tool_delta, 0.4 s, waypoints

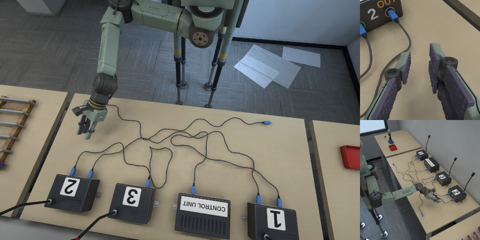R -422 655 209, -53 62 -58, -74 0 68, 26. Base. Camera 1495, -2 93 38, 100 2 0

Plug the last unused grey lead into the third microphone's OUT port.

R433539425459500533500 B500500500
